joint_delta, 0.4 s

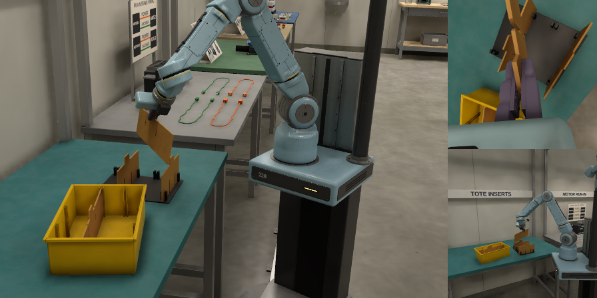R joints 39 25 22 111 -77 69 -60, 454 -284 251, -14 -59 -79, -88 45 -18, 3. Torso joints 584. Camera 1589 809 719, -76 -55 -34, -59 80 3

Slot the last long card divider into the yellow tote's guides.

R499445528604329348562497
